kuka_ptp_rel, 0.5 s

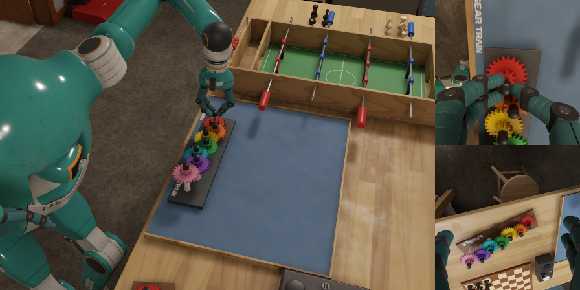R joints 124 110 -53 133 130 -91 -38, 333 -250 251, 16 23 -96, -17 96 20, 126, tips 0 -75 146, 12 74 147, -12 74 147. L joints 131 129 -100 135 -78 89 49, 307 414 84, -3 1 -100, 96 28 -3, 7, tips 0 12 146, 12 -12 147, -12 -12 146. Torso joints 363. Base. Camera 855 -462 952, -38 61 -70, 85 53 0

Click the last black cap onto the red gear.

L: PTP_REL {A1 -1.63, A2 -0.66, A3 -1.39, A4 0.79, A5 -2.24, A6 -2.27, A7 0.91}
L: GRIP(0.0)
L: SET_thumb({thumb_x 0.0, thumb_y 1.5, thumb_z 0.9})
L: SET_index({index_x 0.0, index_y -1.4, index_z 0.4})
L: SET_middle({middle_x 0.0, middle_y -1.6, middle_z 0.3})
